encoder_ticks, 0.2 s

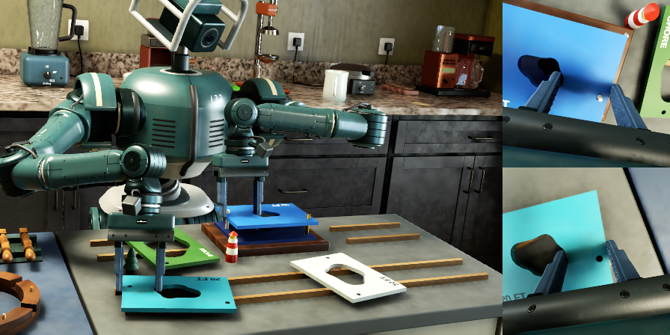R joints 73 36 -62 85 -121 94 54, 592 -229 27, 31 -7 -95, -23 -97 0, 55. L joints 95 26 -84 123 -93 96 97, 355 47 69, 20 0 -98, 1 -100 0, 68. Torso joints 266. Base. Camera 1707 -528 537, -89 39 -25, 38 92 8
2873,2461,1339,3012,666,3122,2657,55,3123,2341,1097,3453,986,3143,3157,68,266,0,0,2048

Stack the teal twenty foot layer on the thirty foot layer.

2873,2461,1339,3012,666,3122,2657,49,3107,2342,1081,3457,961,3132,3160,62,266,0,0,2048
